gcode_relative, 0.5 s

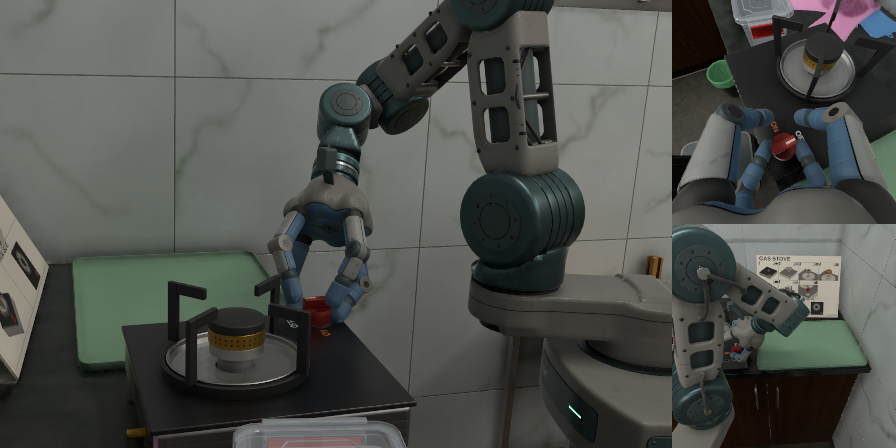R 470 12 104, 16 67 -72, 58 -66 -48, 44, tips 0 -31 157, 32 0 157, 0 32 158, -32 0 157. Base. Camera 559 975 453, -11 -96 -26, -99 10 5

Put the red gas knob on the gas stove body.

G91 G1 X-0.6 Y0.1 Z8.8 A0.0 B0.0 C0.0 S29.1
M100 (middle) 0.0 0.9 -0.8
M100 (ring) 1.1 0.0 -0.1
